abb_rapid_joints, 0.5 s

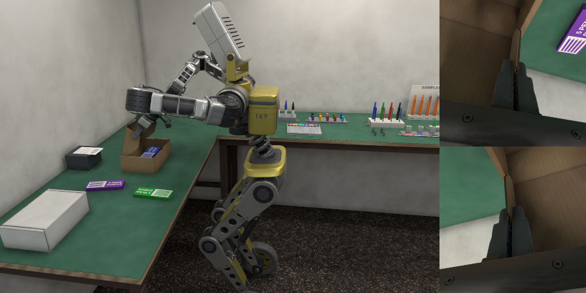R joints 113 31 -115 120 -121 70 99, 482 -95 930, 64 0 -77, 2 100 2, 2. L joints 108 34 -109 122 -122 79 102, 473 108 930, 63 6 -77, -12 99 -2, 2. Torso joints 337. Base. Camera -189 1341 1432, 21 -90 -38, -98 -22 -3
T_ROB_R: MoveAbsJ [112.7,31.4,-114.6,120.4,-120.9,70.4,99.3], vmax, fine, tool0;
T_ROB_R: g_MoveTo 2.2;
T_ROB_L: MoveAbsJ [107.7,33.7,-108.8,122.3,-122.3,78.6,102.1], vmax, fine, tool0;
T_ROB_L: g_MoveTo 2.2;
Set_torso [337.5];
Set_base [0.0,0.0,0.0];

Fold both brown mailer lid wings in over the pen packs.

T_ROB_R: MoveAbsJ [105.3,29.0,-124.0,132.9,-155.1,83.3,121.7], vmax, fine, tool0;
T_ROB_R: g_MoveTo 0.3;
T_ROB_L: MoveAbsJ [100.7,29.1,-119.4,133.9,-153.4,92.3,122.0], vmax, fine, tool0;
T_ROB_L: g_MoveTo 0.1;
Set_base [-0.1,0.0,0.0];
